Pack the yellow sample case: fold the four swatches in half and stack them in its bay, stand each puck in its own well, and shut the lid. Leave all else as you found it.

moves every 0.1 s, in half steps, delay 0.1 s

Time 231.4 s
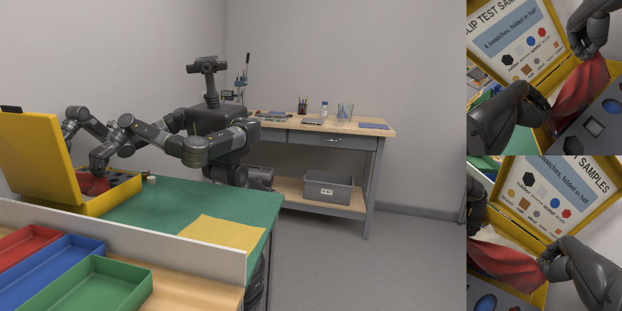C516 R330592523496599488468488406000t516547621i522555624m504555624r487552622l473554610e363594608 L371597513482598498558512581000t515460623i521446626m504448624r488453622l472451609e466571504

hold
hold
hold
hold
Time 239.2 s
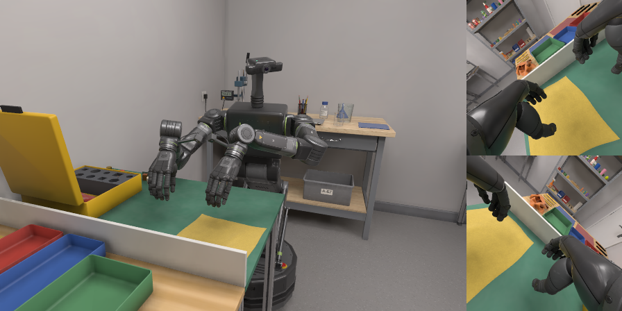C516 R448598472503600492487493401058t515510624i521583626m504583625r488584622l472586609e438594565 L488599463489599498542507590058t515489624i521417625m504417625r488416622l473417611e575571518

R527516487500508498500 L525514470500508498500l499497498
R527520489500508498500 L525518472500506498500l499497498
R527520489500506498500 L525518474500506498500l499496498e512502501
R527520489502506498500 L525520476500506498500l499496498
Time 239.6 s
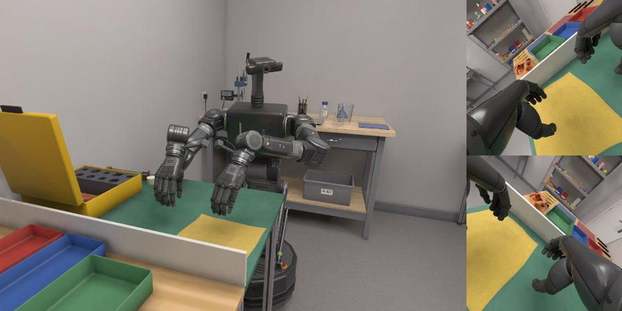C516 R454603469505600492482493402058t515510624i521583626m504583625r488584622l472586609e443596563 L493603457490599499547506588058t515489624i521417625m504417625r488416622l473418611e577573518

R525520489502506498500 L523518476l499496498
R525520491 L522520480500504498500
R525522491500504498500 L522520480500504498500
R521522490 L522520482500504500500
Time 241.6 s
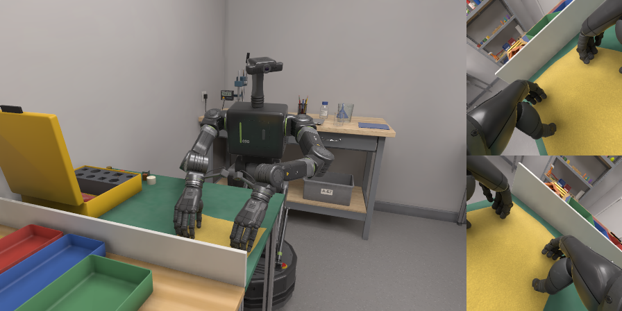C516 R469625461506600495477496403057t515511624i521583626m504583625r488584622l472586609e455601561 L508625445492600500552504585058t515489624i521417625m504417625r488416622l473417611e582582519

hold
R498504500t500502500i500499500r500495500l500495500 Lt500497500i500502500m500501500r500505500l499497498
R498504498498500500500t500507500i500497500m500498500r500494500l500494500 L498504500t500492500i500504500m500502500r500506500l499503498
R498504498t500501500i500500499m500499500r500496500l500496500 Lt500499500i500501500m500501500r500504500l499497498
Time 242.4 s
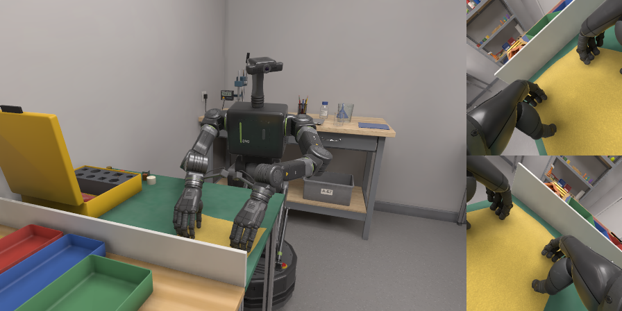C516 R469625460506600495477496403057t515507624i521578625m504579625r488577622l472579609e456600560 L507625444492600500552504585057t515492624i521421625m504419625r488423622l473419609e580582519

R496504496t500502500i500495500m500495500r500496500l500497500 L496504496t500498500i500505500m500505500r500504500
R496504496496500500500t500504500i500500501m500499500r500496500l500497500 L496504496t500498500l500504500
R496504496t501510500i500498500m500499500r500496500l500496500 L496504496496500502500i500505500m500505500r500504500l500504500
R496504496t501503500i500497500m500498500r500498500l500498500 L496504496i500501500m500502500l500504500
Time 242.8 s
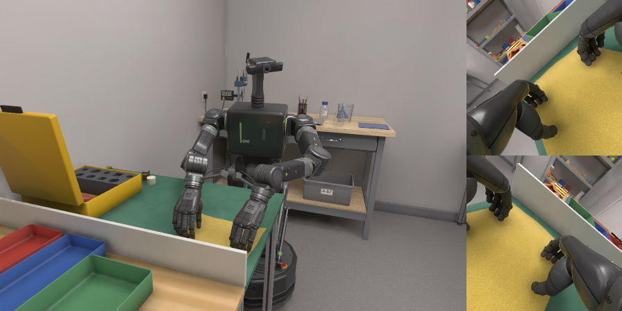C516 R469625459506600494477496403057t515504624i521576626m504576625r488573622l472576609e456599560 L506625443492600500552504585055t515495624i521426625m504424625r488426622l473424609e579582519

R496504496498502502500t501506500i500497499m500499500r500497500l500496500 L496504496t500490500i500502500r500503500l500504500
R497504494t501513500i500495499m500498499 L496504496t500497500i500502500m500502500l500502500
R496504496496500502500t500504500i500495500m500496500r500496500l500496500 L496504496498500502500i500505500m500505500r500503500l500503500
R496504496m500496500 L496504496m500505500
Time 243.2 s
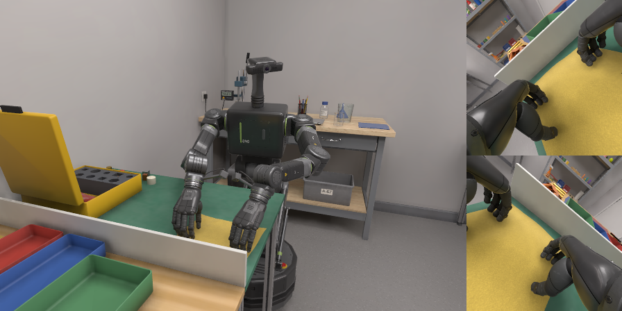C516 R469625458506600493476495403052t515505624i521570625m504574625r488570622l472572609e457599560 L506625442492600500552505585054t515497624i521429625m504427625r488430622l472427609e578582519

R496506496m500496501 L496504496i500501500m500502500r500503500l500503500
Rt500506500m500501500r500499500l500498500 Lt500488500i500501499r500503500l500504500
Rt500513500i500497499m500500499r500497500l500497500 Lt500496500i500501500m500502500r499500500l500501500
Rt500504500i500499500m500497500r500501500l501500500 Lt500489500i500503499m500502499r500504500l500504500
Rt500511501i500497500m500497500r500497500l501497500 Lt501482500i500507499m500504499
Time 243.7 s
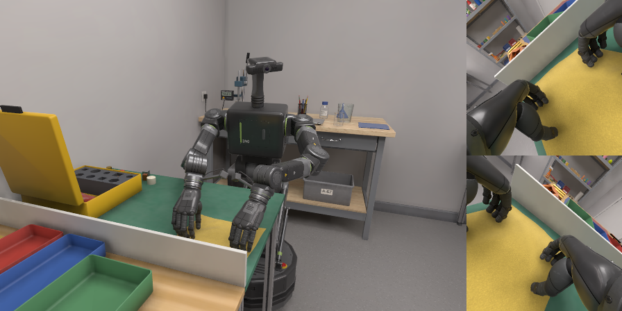C516 R469625458506600493477495403050t515504624i521567625m504571625r488567622l472569609e457598559 L506625442492600499552505585050t515497624i521433625m504431625r487433622l472431609e577582519

Rt501519500i500494499m500496500r500497500 Lt500496500i500500501m500501500r500499500l500498500
Rt500504500i500501500m500500501r500499500l500499500 Lt500488500i500501500m500502500r500502500l500501500
Rt500509500i500499500m500499500r500499500l500499500 Lt501480499i500504499m500504499r500503500l500503500
Rt501517499i500496499m500496499r500496500l500496500 Lt500494500i500499500m500499500r500498500l500498500
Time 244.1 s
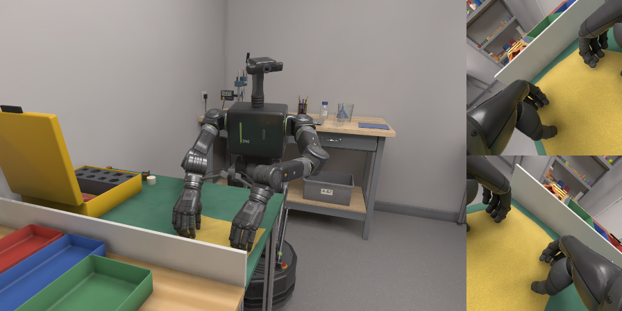C516 R469625458506600493477495403046t515505624i521565625m504568625r488565622l473567609e457598559 L506625442491600499552505585046t515495624i521435625m504433625r488435622l472432609e577582519

Rt500505500i500503500m500500499r500503500l500503500 Lt500487500i500502500m500501500r500502500l500502500
Rt500513500i500499500m500498500r500499500l500499500 Lt500492500i500498501r500498500l500498500
Rt500506500i500505501m500502501 Lt501483499i500504500m500503500r500504500l500504500
Rt500514500i500497500m500499500 Lt500495500i500496501m500498501r500501500l500501500
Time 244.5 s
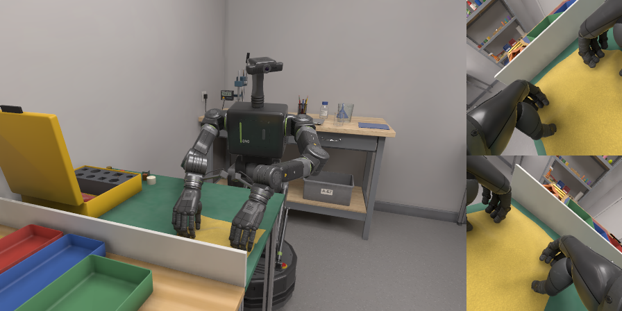C516 R469625458506600493477495403044t515507624i521565625m504566625r488565622l473567609e457598559 L506625442491600499552505585040t515490624i521436625m504434625r488436622l472433609e577582519

Rt501522498i500494498m500497499r500497500l500497500 Lt500487499i500502499m500501500
Rt502528496i500490497m500495498 Lt500495500i500496500m500497500r500501500l500501500
Rt500505500i500505501m500502501r499500500l499500500 Lt500487499i500504499m500502499r500500499l501500500
Rt500506500i500500501m500499501r500501500l500501500 Lt501480497i500507499m500504499r500503500l500503500
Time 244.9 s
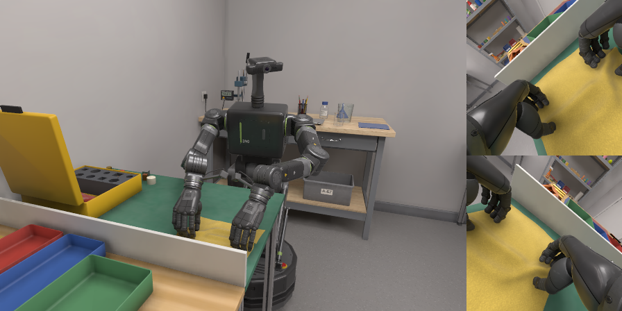C516 R468625458506600493477494403022t516524623i521558623m504563624r488562622l472563609e457599560 L506625442491600499552505585038t515487624i521436625m504434625r488438622l472435609e577582519

Rt500509499i500496500m500496500r500496500l500496500 Lt502473495i499511497m500506498l500503500
Rt501513498i500490498 Lt500497500i500495501m500497501r500500501l500501500
Rt499503501i500508501m500505500r500507500l500507500 Lt499501502i500490502r500492500l500492500
Rr500508500l501508500 Lt499506503m500494502r500492500l500492500
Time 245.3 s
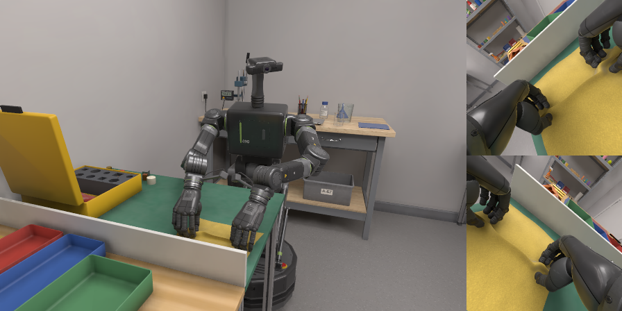C516 R468625457506600493477494403014t516528623i521555623m504560624r487559622l472560609e457599560 L506626442491600499552506585017t516470622i521440624m504436624r488439622l472437609e577582519

Rr500508500 Lt499505503
Rt499497501l500503500 Lt499506502
Rt498497501 Lt499507502i500499500
Rt498496501 Lt499508501
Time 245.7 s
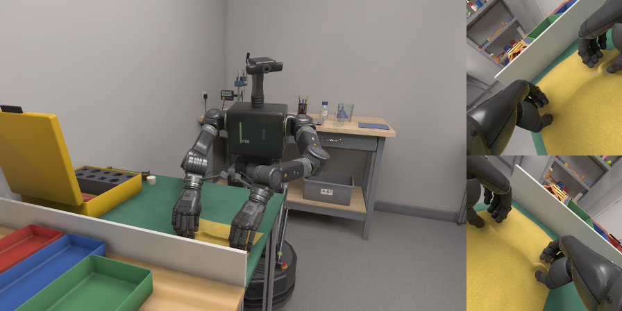C516 R468625457506600492477494403025t516528624i521568625m504568625r487568622l472570609e457599560 L505625441491600498552506585023t515471625i521432625m504432625r488432622l472430609e578582519

Rt499499500r500498500l500499500 Lt499507501i500501500m500501500r500501500l500501500
R498504502i500499500m500498500r500499500
Rt499500500i500497500m500497500r500498500l500498500 L500502502t499503501i500503500m500503500r500503500l500502500
R498504502502500500500t499503500i500498500m500499500r500496500l500496500 Lt500497499m500501499r500506500l500506500
R498504502t500509498i500496499m500499499l500496500 Lt499500500i500503500m500503500r500503500l500503500
R498504500t499500500i500499500m500500501 L500502500t500496499m500501500r500505500l501506500
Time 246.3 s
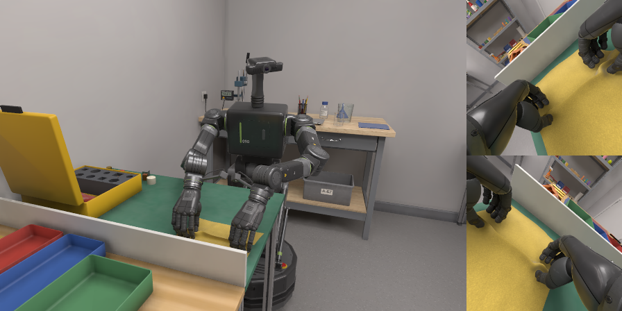C516 R468625457506600493477495403022t516528624i521565625m504566625r487564622l472566610e457598559 L505625441491600499552506585020t515470624i521435625m504435625r488437622l472435609e577582519

Rt500505499i500497500m500498500r500497500l500496500 Lt500499500i500502500m500502500r500501500l501501500
Rt499498501i500499501r500499500l500499500 Lt500497499i500502499r500504500l500504500
R498502500t499500500i501500500m500499500r500498500l500498500 Lt500491497i500505498m500502499
Rt500506499i500497499m500498500r500497500l500498500 L498502500t500498500i500501500m501500500r500502500l500501500
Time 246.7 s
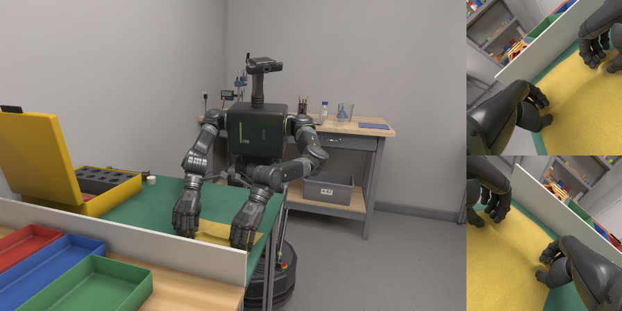C516 R468625457506600493477495403021t516528624i521563626m504564625r487562622l472563610e457598559 L505625441491600499552506585016t516469624i521439624m504437625r488440622l472438609e577582519

R498504500t499503500i500498500r500499500l501500500 L498500500t500493499i500503500m500501500r500502500l500502500
Rt500505499i500498500m500499500r500498500l500498500 Lt501488497i500505499m500503499
Rt500513497i500495499m500498499r500498500l500498500 Lt502482494i500509497m500505498
Rt500505499i500499500m500499500r500499500l500499500 Lm500505499r500502500l500502500
